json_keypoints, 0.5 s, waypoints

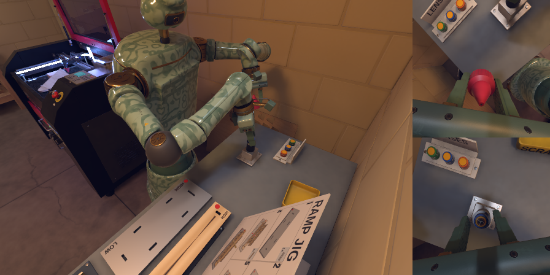R 515 -84 101, 27 11 -95, 36 -93 -1, 40. L 460 85 134, 26 -12 -96, -90 -39 -20, 40. Base. Camera 666 -639 576, -41 65 -64, 86 50 -4
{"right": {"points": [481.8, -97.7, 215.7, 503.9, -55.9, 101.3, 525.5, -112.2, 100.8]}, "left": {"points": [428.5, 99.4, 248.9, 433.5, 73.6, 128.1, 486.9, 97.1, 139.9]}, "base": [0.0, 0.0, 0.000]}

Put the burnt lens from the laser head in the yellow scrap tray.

{"right": {"points": [480.7, -97.6, 216.3, 510.5, -74.6, 101.9, 517.6, -93.3, 101.8]}, "left": {"points": [428.7, 99.3, 249.2, 451.1, 81.2, 132.3, 469.4, 89.3, 136.3]}, "base": [0.0, -0.1, 0.000]}
